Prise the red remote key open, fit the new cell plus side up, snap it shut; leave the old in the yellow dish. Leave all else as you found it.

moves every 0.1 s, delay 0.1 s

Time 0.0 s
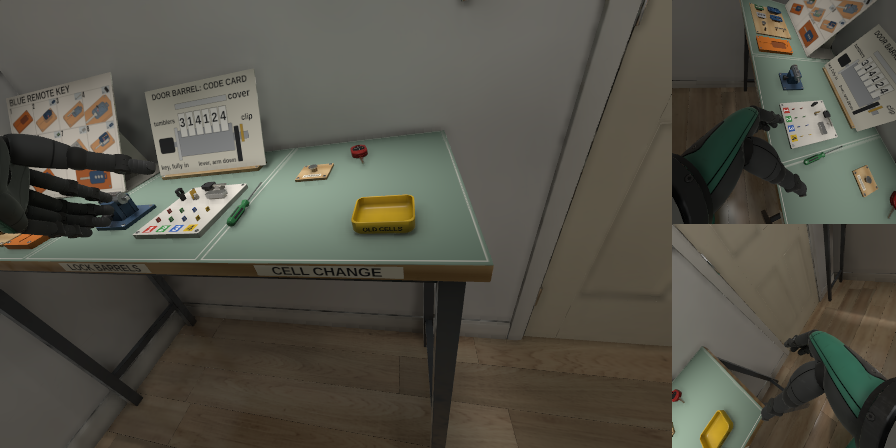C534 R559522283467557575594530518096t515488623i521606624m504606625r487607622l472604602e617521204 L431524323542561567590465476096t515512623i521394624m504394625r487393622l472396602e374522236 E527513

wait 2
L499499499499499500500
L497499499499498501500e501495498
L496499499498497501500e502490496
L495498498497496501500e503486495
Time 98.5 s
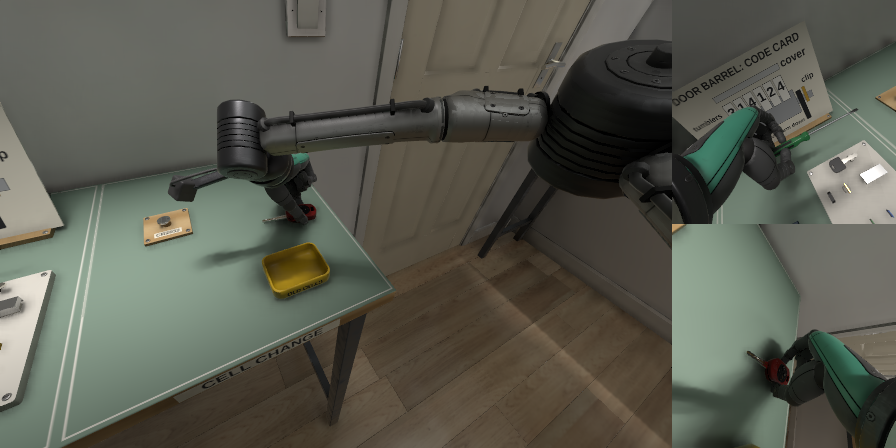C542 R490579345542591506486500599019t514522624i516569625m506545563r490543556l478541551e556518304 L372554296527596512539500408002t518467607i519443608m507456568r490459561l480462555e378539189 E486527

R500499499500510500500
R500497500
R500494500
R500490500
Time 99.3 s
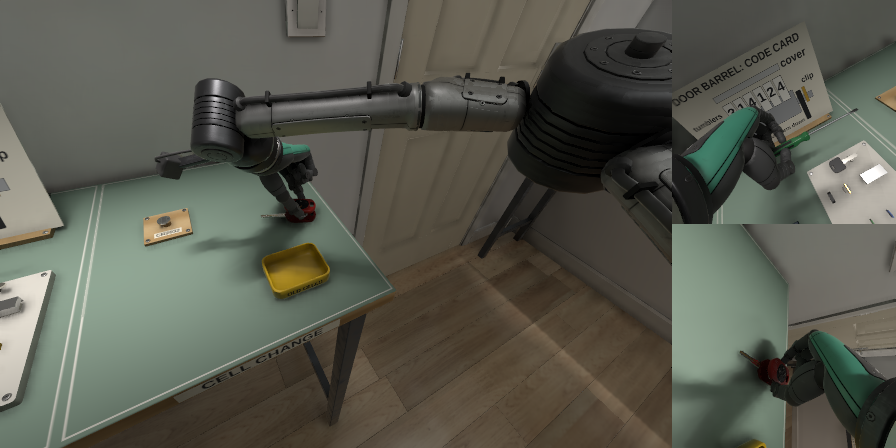C542 R490574345542591501498500600020t515522624i516569625m506545563r490543556l478541551e554516304 L372554296527596512539500408002t518467607i519443608m507456568r490459561l480462555e378539189 E486527

hold
Rt504522494i503479494
hold
R498499504
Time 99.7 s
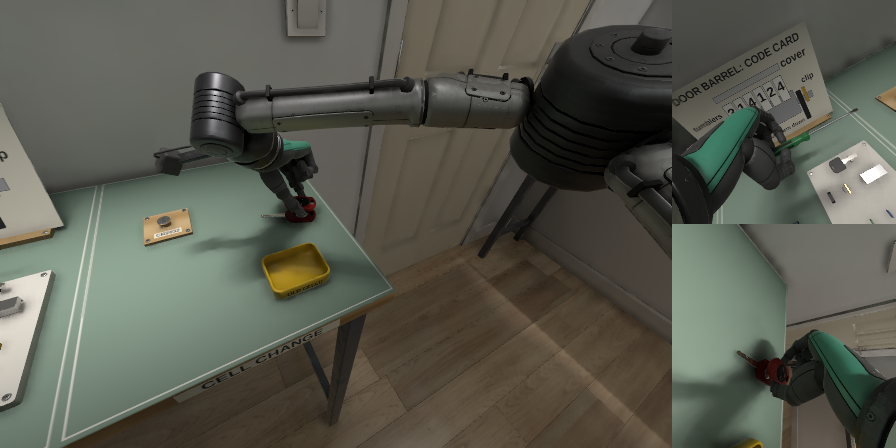C542 R490574345542591501498500600019t516522624i516569626m506545563r490543556l478541551e554516303 L372554296527596512539500408002t518467607i519443608m507456568r490459561l480462555e378539189 E486527

R494500512500499500500
R489500522500497500500
R485501531500495500500
R483501538500494500500e478506499
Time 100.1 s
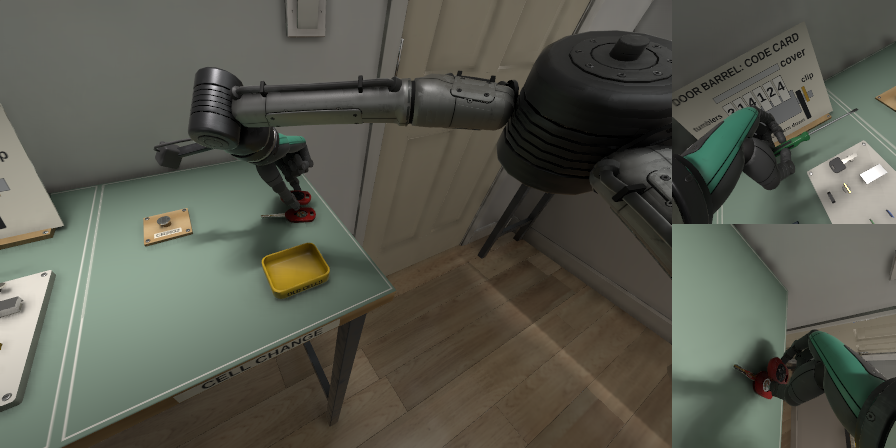C542 R486574353542590502494500600019t517523624i516569626m506545563r490543556l478541551e549518304 L372554296527596512539500408002t518467607i519443608m507456568r490459561l480462555e378539189 E486527

R481501543501494500500e473507497
R481503541501493500500t501521494i502478493e471511497
R484507534501494500500e475512496
R489510524501495501500
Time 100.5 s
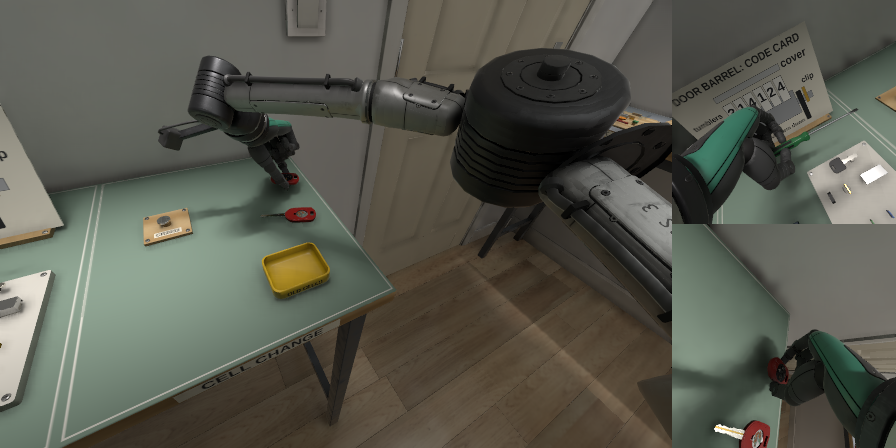C542 R479576368543590505486501599019t517523624i516569626m506545563r490543556l478541551e538522302 L372554295527596512539500408002t518467607i519443608m507456568r490459561l480462555e378539189 E486527

R494512514501496501500
R498509506
R499506501
hold
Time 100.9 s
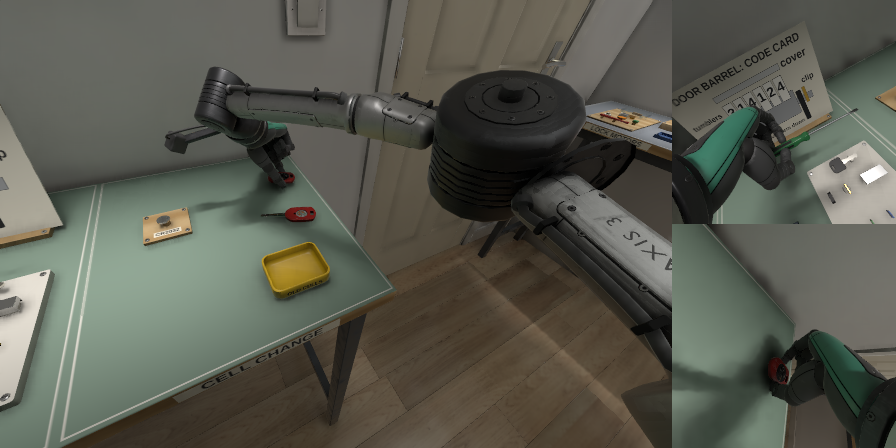C542 R477579372542591507483500598019t517522624i515569626m506545563r490543556l478541551e535524302 L372554295527596512539500408002t518467607i519443608m507456568r490459561l480462555e378539189 E486527

hold
hold
Rt500511498i501489497
Rt501500500i500500501
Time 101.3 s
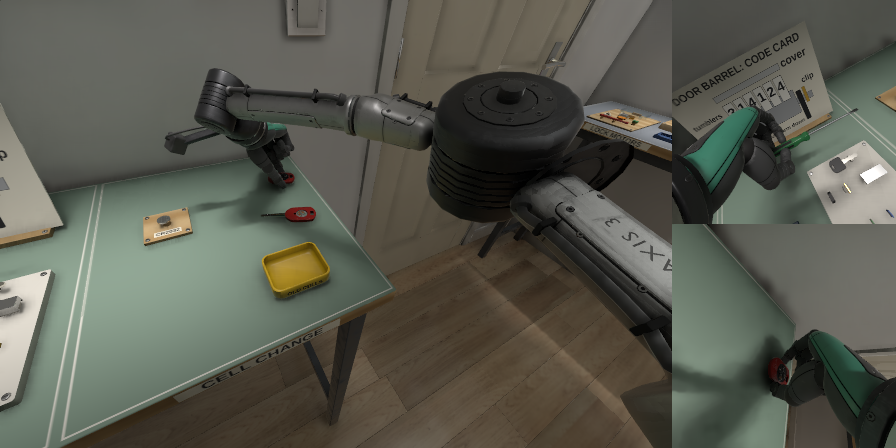C542 R477580372542591507483500598020t516522624i515569626m506545563r490543556l478541551e535524302 L372554295527596512539500408002t518467607i519443608m507456568r490459561l480462555e378539189 E486527

Rt500499500i500501500
Rt500498500i500501500
Rt501497500i501501499
Rt501497500i501502500
